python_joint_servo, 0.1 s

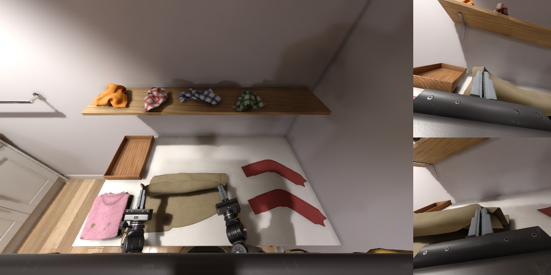R joints 2 13 -77 70 64 13 -149, 421 -76 875, 96 28 5, 28 -96 0, 2. L joints -17 23 -40 78 60 35 -142, 383 317 912, 97 1 24, 1 -100 0, 3. Torso joints 914. Base. Head 0 48. Camera 129 0 1608, 67 0 -74, 0 -100 0
right.servo_j([0.042, 0.235, -1.342, 1.228, 1.117, 0.235, -2.594])
right.gripper.move(0.002)
left.servo_j([-0.297, 0.397, -0.703, 1.360, 1.048, 0.609, -2.473])
left.gripper.move(0.003)
torso.move(0.914)
base.move(0.000, 0.000, 0.000)
head.move(-0.001, 0.839)

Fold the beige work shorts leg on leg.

right.servo_j([0.025, 0.264, -1.361, 1.275, 1.090, 0.184, -2.617])
right.gripper.move(0.000)
left.servo_j([-0.341, 0.399, -0.709, 1.347, 1.044, 0.593, -2.468])
left.gripper.move(0.000)
head.move(0.001, 0.838)
